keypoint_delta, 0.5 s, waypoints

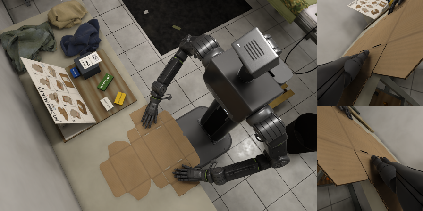R 9 1402 446, -9 97 -23, -34 -24 -91, 27, tips 47 87 63, 23 121 78, 4 132 81, -15 123 79, -33 102 74. L 213 1401 117, -24 97 2, 97 24 -10, 27, tips 46 -87 63, 23 -122 80, 4 -131 82, -15 -123 80, -33 -103 72. Base. Camera 2189, 3 94 35, 100 -3 0

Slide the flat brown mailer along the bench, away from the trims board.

R531503517499498493509507520t500500500i501498502m501493509r502495506l499502497 L529504520492496502523506499t500500499i500507505m502510510r501505506l499499498 B500500500
